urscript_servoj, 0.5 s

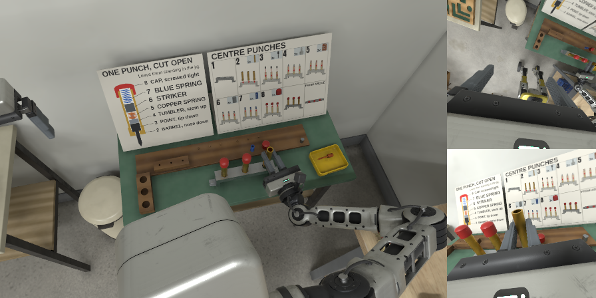R joints 38 69 -86 117 -57 -58 -57, 479 -278 141, 100 7 -4, 7 -100 0, 19. L joints 145 23 -129 50 -45 113 -161, 473 254 540, 0 0 -100, 0 -100 0, 110. Torso joints 467. Base. Camera 102 -10 1024, 44 -14 -89, -31 -95 0
servoj([0.6639, 1.2001, -1.5021, 2.0369, -1.0018, -1.0132, -0.9894]) # right
rq_move(210) # right
servoj([2.5255, 0.3993, -2.2554, 0.8679, -0.7833, 1.9761, -2.8157]) # left
rq_move(0) # left
set_torso([0.467])
set_base([0.000, 0.000, 0.0000])

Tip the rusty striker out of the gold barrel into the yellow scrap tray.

servoj([0.7008, 1.2623, -1.4664, 2.1340, -0.9182, -0.9912, -1.0580]) # right
rq_move(255) # right
servoj([2.5261, 0.4000, -2.2554, 0.8695, -0.7833, 1.9756, -2.8152]) # left
set_base([0.000, 0.000, 0.0003])
